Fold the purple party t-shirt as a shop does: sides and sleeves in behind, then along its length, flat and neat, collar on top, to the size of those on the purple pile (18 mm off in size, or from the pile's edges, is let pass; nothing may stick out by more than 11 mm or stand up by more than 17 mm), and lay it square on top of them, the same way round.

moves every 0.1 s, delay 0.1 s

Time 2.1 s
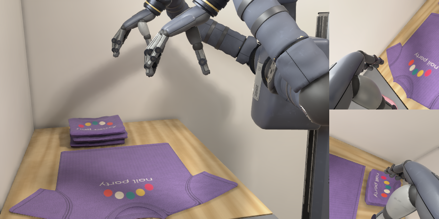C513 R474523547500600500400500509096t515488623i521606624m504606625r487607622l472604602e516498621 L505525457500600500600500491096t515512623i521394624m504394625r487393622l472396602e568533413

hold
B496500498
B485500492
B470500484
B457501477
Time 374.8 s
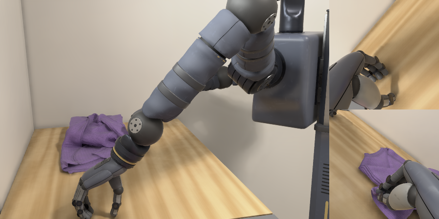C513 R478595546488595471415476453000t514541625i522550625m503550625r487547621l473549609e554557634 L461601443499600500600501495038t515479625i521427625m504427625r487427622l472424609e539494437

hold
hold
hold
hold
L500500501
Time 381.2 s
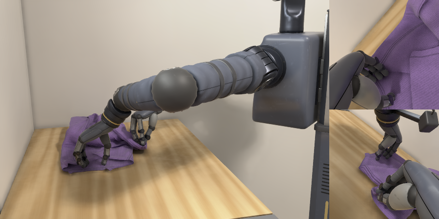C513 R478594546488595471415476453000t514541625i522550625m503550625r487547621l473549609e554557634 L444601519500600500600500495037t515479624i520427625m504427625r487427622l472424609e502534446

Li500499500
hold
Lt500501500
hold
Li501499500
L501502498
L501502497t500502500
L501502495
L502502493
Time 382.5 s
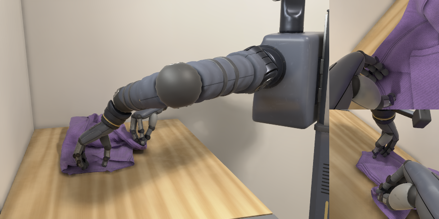C513 R478594546488595471415475453000t514541625i522550625m503550625r487547621l473549609e554557634 L445601515500600500600500495038t516480624i521426625m504427625r487427622l472424609e505531444

L503503487
L503503486
L503503486t497501500
L503503486
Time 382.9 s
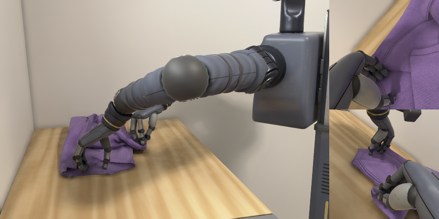C513 R478594546488595471415475453000t514541625i522550625m503550625r487547621l473549609e554557634 L446601510500600500600500495037t516479625i521427625m504427625r487427622l472424609e508527441

L503503486
L503503488
L502503492
Lt497502499
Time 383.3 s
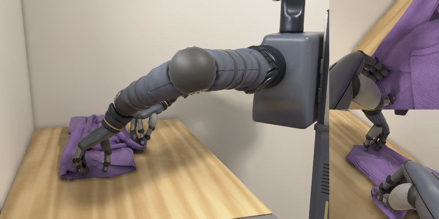C513 R478594546488595471415475453000t514541625i522550625m503550625r487547621l473549609e554557634 L447601505500600500600500495037t515479625i521427625m504427625r487427622l472424609e512523439

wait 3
Li501500500
Lt499501501
hold
L501503497t500501501
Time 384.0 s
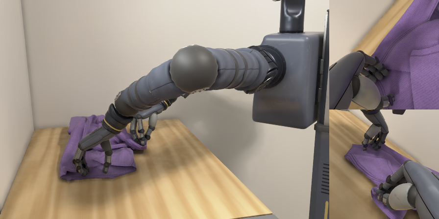C513 R478594546488595471415475453000t514541625i522550625m503550625r487547621l473549609e554557634 L447601504500600500600500495038t514480624i521427625m504427625r487427622l472424609e512523439

L501503495
L502503492
L503503490
L503503488
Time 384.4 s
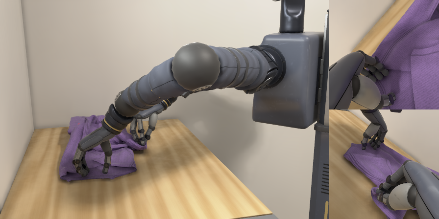C513 R478594546488595471415475453000t514541625i522550625m503550625r487547621l473549609e554557634 L447601503500600500600500495037t516479625i522427625m504427625r487427622l472424609e513521439

L504503486
L504503485t498502500
L504503484
L504503484
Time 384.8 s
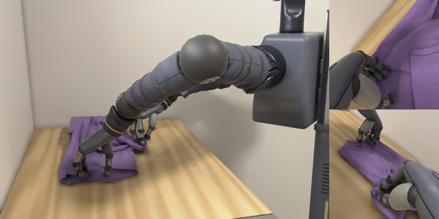C513 R478594546488595471415475453000t514541625i522550625m503550625r487547621l473549609e554557634 L449601497500600500600500495037t516479625i522427625m504427625r487427622l472424609e517518437

L504503484
L504503484
L504503483
L504503483t497502500
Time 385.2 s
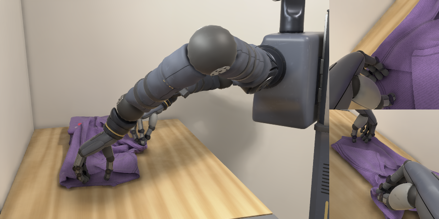C513 R478594546488595471415475453000t514541625i522550625m503550625r487547621l473549609e554557634 L450601492500600500600500495037t515479624i522427625m504427625r487427622l472424609e521513436

L505503484
L504503484
L504503484t498501500
L504503483
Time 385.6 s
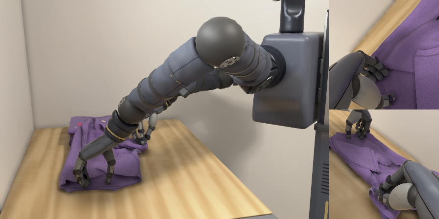C513 R478594546488595471415475453000t514541625i522550625m503550625r487547621l473549609e554557634 L452601485500600500600500495038t515480624i522427625m504427625r487427622l472424609e524509436

L504503483
L504503483i499500500
L504503483
L504503483
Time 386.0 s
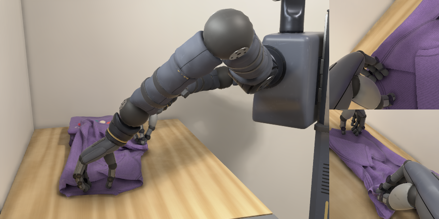C513 R478594546488595471415475453000t514541625i522550625m503550625r487547621l473549609e554557634 L454601478500600500600500495037t515479624i521427625m504427625r487427622l472424609e528506435

L504503484
L504503484
L504503483
L504503483
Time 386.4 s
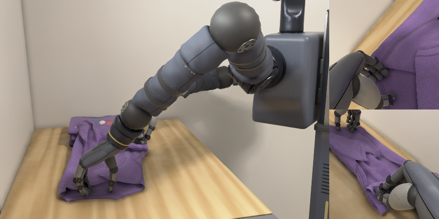C513 R478594546488595471415475453000t514541625i522550625m503550625r487547621l473549609e554557634 L455601472500600500600500495037t515479624i521427625m504427625r487427622l472424609e531503435

L504503483
L504503483
L504503483
L504503483i501500500
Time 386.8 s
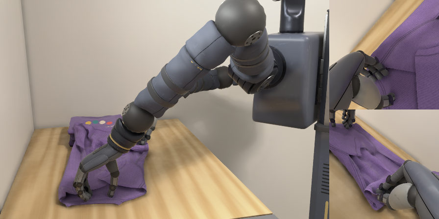C513 R478594546488595471415475453000t514541625i522550625m503550625r487547621l473549609e554557634 L456601467500600500600500495037t515479624i521427625m504427625r487427622l472424609e534500436

L504502484
L504502483
L504503483
L504503484
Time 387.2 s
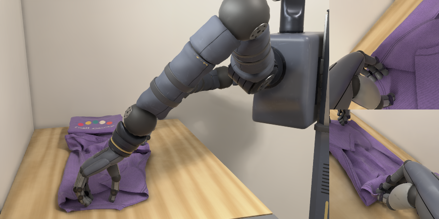C513 R478594546488595471415475453000t514541625i522550625m503550625r487547621l473549609e554557634 L458601459500600500600500495037t515479624i522427625m504427625r487427622l472424609e535497437

L504502484t499502501i499500500
L504502483
L504503483
L504503484
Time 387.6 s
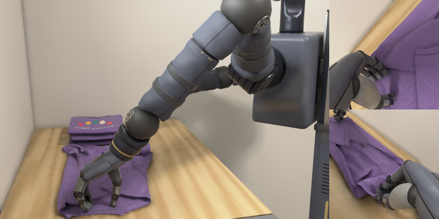C513 R478594546488595471415475453000t514541625i522550625m503550625r487547621l473549609e554557634 L460601453500600500600500495037t516479625i521427625m504427625r487427622l472424609e536495438

L504503485
L503503487t497502500
L502503490
L501502494
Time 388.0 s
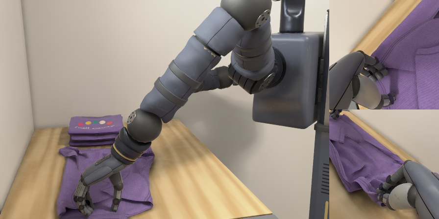C513 R478594546488595471415475453000t514541625i522550625m503550625r487547621l473549609e554557634 L461601448501600500600499495037t516479625i521427625m504427625r487427622l472424609e537493439

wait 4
Lt498502499
hold
L500502499
hold
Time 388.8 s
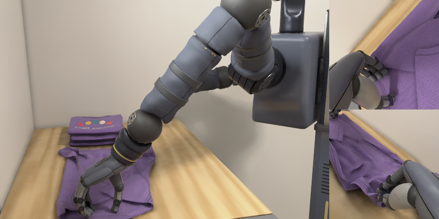C513 R478594546488595471415476453000t514541625i522550625m503550625r487547621l473549609e554557634 L461601447501600500600499495038t514480624i521427625m504427625r487427622l472424609e537492439

Lt500501500r500502500l500502500
Lt501496500i500502500m500501500r500506500l500506500
Lt501492499i500504499m500502499
hold
L500502500t501496500m500502500r500502500l501502500
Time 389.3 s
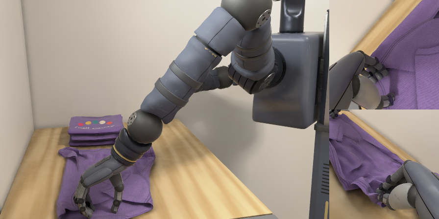C513 R478594546488595471415475453000t514541625i522550625m503550625r487547621l473549609e554557634 L461601447500600500600500495034t515478624i521429625m504428625r487431622l472429609e537493439

Lt500500501l501502500
L500502500t500501501i500500501
Lr500502500l500502500
Li500501500m500501500l500502500
Lr500502500l500502500
hold
Lt500502500
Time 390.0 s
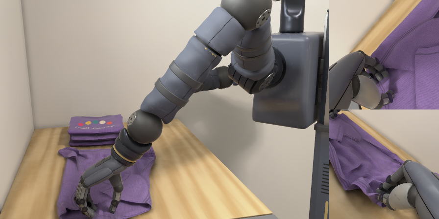C513 R478594546488595471415475453000t514541625i522550625m503550625r487547621l473549609e554557634 L461601447501600500600499495029t515475624i521432625m504430625r487436622l473434609e537493439

hold
hold
Lt500502501
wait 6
R500500501
R500500502501500500500
R499501504502501500500
R499501506502501499500
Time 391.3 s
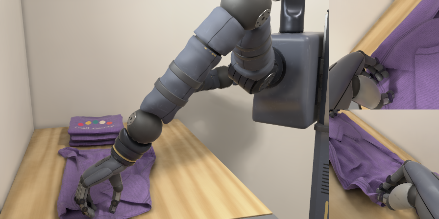C513 R478594547488595472415476453000t514541625i522550625m503550625r487547621l473549609e554557635 L461601447501600500600499495029t515475624i521432625m504431625r487436622l473434609e537492439

R499501507502501499500
R499502508503501499500
R499502508503502499500
R499502508502502499500
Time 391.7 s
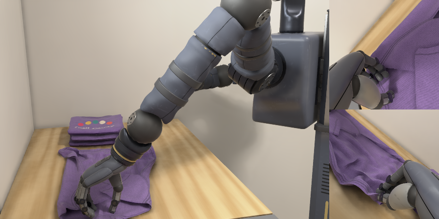C513 R478595550489596476414479453000t514541625i522550625m503550625r487547621l473549609e555555635 L461601447501600500600499495029t515475624i521432625m504431625r487436622l473434609e537492439

R499502508502502498500
R499502509503502498500
R499501509503501499500
R499502509503501499500
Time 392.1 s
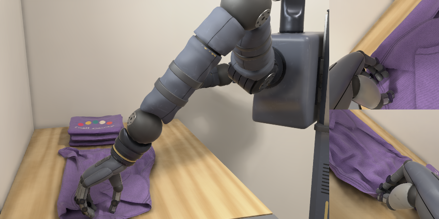C513 R478596554490597480412482455000t514541625i522550626m503550625r487547621l473549609e555554636 L461601447501600500600499495029t515475624i521432625m504431625r487436622l473434609e537492439

R499502508503502499500 L500502500
R499502508503502499500
R499501507502501499500 Ll500501500
R499501506502501499500 Lr500501500
